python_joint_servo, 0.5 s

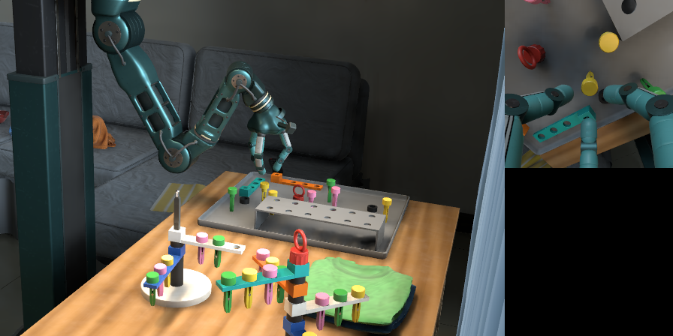R joints -3 23 129 16 -112 168, 468 52 115, 3 0 -100, -89 -46 -3, 37, tips 0 -27 153, 23 13 153, -23 13 152. Torso joints 535. Base. Camera 965 -1640 702, -28 90 -32, 95 31 5
arm.servo_j([-0.058, 0.399, 2.254, 0.287, -1.956, 2.925])
arm.gripper.move(0.037)
arm.move_thumb(0.000, -0.027, 0.153)
arm.move_index(0.023, 0.013, 0.153)
arm.move_middle(-0.023, 0.013, 0.152)
torso.move(0.535)
base.move(0.000, 0.000, 0.000)

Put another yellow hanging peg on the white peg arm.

arm.servo_j([-0.058, 0.309, 2.173, 0.275, -1.817, 2.884])
arm.gripper.move(0.036)
base.move(0.000, 0.000, 0.001)
